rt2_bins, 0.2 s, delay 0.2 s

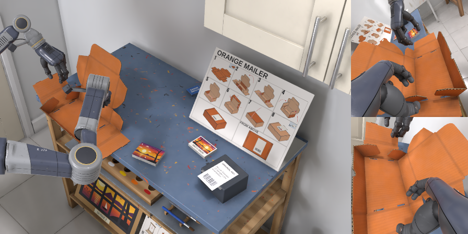R 569 -128 896, -11 4 -99, 70 71 -5, 61, tips 15 9 125, 24 85 125, 6 85 126, -10 41 66, -22 39 59. L 590 117 924, 2 -7 -100, -23 97 -7, 40, tips 15 -20 124, 23 -75 126, 7 -74 125, -10 -40 66, -21 -39 60. Base. Camera -202 -1172 2039, 56 48 -68, 65 -76 0

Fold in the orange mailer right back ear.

0 136 116 127 132 134 102 95 128 128 128 128 128 128 128 128 128 128 128 128 128 128 128 126 107 104 134 129 115 148 128 128 128 128 128 128 128 128 128 128 128 128 128 128 128 128 128 128
